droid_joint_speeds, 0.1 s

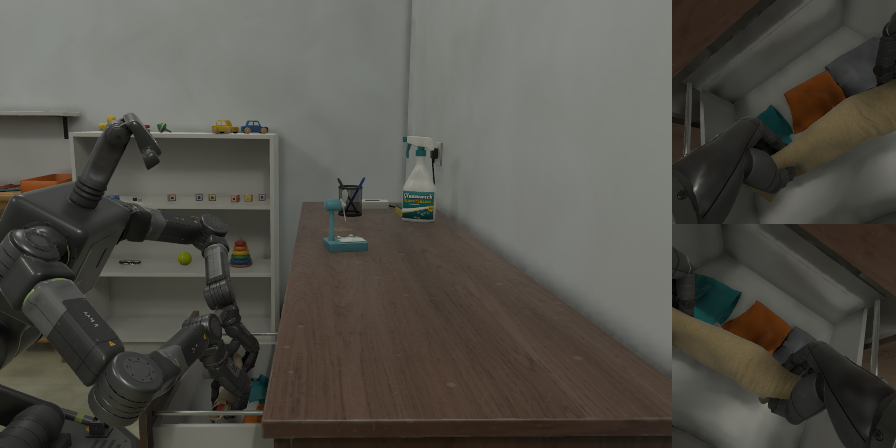R joints 80 29 -84 111 35 -78 85, 488 -22 430, -30 15 -94, 96 3 -29, 23, tips 16 20 124, 21 61 126, 4 56 126, -13 52 122, -28 53 110. L joints 99 50 -107 120 39 -64 91, 487 164 429, -27 -8 -96, -96 -4 28, 6, tips 15 -31 124, 22 -55 127, 4 -49 125, -13 -47 122, -28 -49 109. Torso joints 17. Base. Camera 706 -1235 1108, 3 98 -18, 100 -3 1

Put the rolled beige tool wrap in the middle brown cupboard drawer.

[-0.04, -0.01, 0.01, -0.10, 0.02, 0.07, -0.02, 0.91, 0.000, 0.000, 0.000, 0.000, 0.000, 0.000, 0.000, 0.000, 0.000, 0.000, 0.000, 0.000, 0.000, 0.000, 0.000, -0.03, -0.04, 0.00, -0.07, 0.02, 0.02, -0.02, 1.00, 0.000, 0.000, 0.000, 0.000, 0.000, 0.000, 0.000, 0.000, 0.000, 0.000, 0.000, 0.000, 0.000, 0.000, 0.000, 0.000, 0.000, 0.000, 0.00]
